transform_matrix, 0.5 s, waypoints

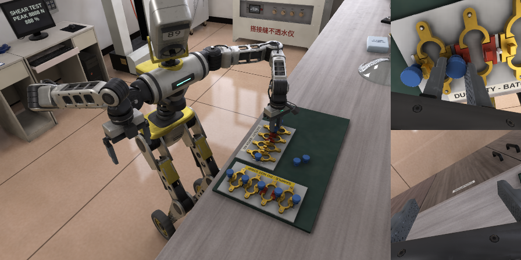R 292 -362 297, 0 0 -100, 0 100 0, 110. L 389 270 61, 0 0 -100, -20 -98 0, 26. Base. Camera 934 -608 881, -61 48 -63, 66 74 -8
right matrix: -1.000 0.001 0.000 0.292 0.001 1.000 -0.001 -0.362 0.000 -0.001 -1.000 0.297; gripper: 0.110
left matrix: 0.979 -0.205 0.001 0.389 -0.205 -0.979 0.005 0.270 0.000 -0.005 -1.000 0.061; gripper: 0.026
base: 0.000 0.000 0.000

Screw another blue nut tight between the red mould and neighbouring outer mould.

right matrix: -1.000 0.001 0.000 0.292 0.001 1.000 -0.002 -0.362 0.000 -0.002 -1.000 0.297
left matrix: 0.186 -0.983 0.002 0.389 -0.983 -0.186 0.004 0.271 -0.003 -0.003 -1.000 0.060; gripper: 0.000
